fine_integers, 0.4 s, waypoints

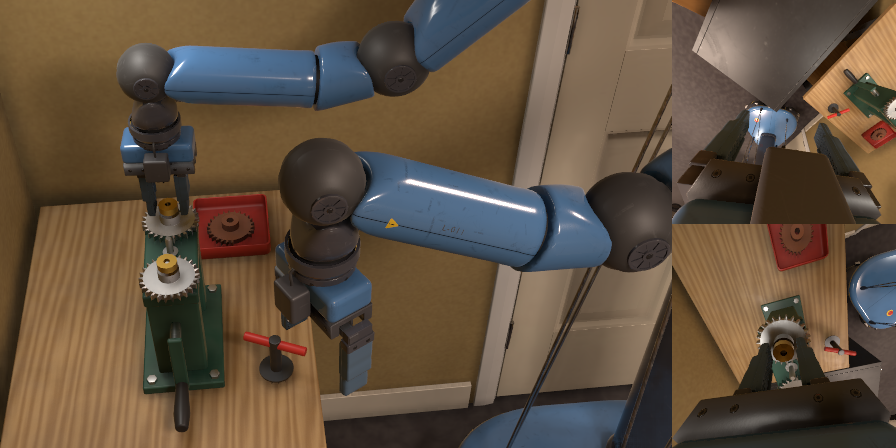R 595 -492 237, 0 0 -100, -84 55 1, 35. L 637 -46 390, 0 0 -100, 0 -100 0, 94. Base. Camera 987 454 1142, -43 -59 -69, -81 58 1
59490,-49152,23680,14917,-27640,-89,3505,63658,-4611,39039,-31414,1,8,9400,0,0,0

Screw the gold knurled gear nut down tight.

59467,-49094,23658,25348,-18571,-15,3505,63632,-4667,39042,-31416,1,3,9400,5,4,5
